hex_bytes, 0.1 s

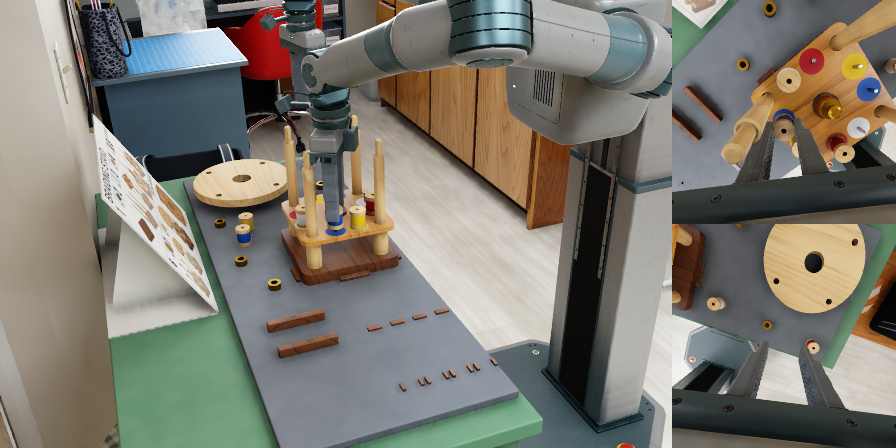R -95 535 1566, 0 100 0, -51 0 86, 45. L -32 601 1157, -1 100 0, 22 0 98, 29. Base. Camera 749, -2 48 88, 100 5 0

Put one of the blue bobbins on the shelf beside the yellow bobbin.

800800800800800800A657FF7FC81F800800800D21800800800
